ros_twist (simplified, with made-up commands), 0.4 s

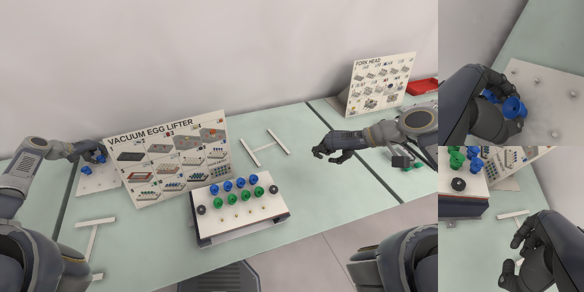R 421 -361 193, 1 0 -100, 42 91 1, 7, tips 17 30 107, 18 63 108, 7 43 74, -10 40 66, -21 39 59. L 528 542 39, 0 0 -100, -94 33 0, 21, tips 15 -30 124, 24 -66 125, 6 -65 124, -10 -40 63, -21 -40 57. Base. Head 0 52. Camera 109 0 673, 61 0 -79, 0 -100 0

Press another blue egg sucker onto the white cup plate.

right_twist: {linear: {x: -0.001, y: 0.000, z: 0.000}, angular: {x: 0.00, y: 0.00, z: 0.00}}
right_gripper: {position: 0.007}
right_thumb: {thumb_x: 0.000, thumb_y: 0.000, thumb_z: 0.000}
right_index: {index_x: 0.000, index_y: 0.000, index_z: 0.000}
right_middle: {middle_x: 0.000, middle_y: 0.000, middle_z: 0.000}
right_ring: {ring_x: 0.000, ring_y: 0.000, ring_z: 0.000}
right_little: {little_x: 0.000, little_y: 0.000, little_z: 0.000}
left_twist: {linear: {x: -0.106, y: -0.028, z: 0.142}, angular: {x: 0.00, y: 0.00, z: -0.23}}
left_gripper: {position: 0.006}
left_thumb: {thumb_x: 0.000, thumb_y: -0.003, thumb_z: -0.001}
left_index: {index_x: -0.002, index_y: 0.004, index_z: -0.001}
left_middle: {middle_x: 0.000, middle_y: 0.005, middle_z: 0.000}
left_ring: {ring_x: 0.000, ring_y: 0.000, ring_z: -0.007}
left_little: {little_x: -0.002, little_y: 0.000, little_z: -0.004}
cmd_vel: {linear: {x: 0.000, y: 0.000}, angular: {z: 0.000}}
head: {pan: 0.00, tilt: 0.00}
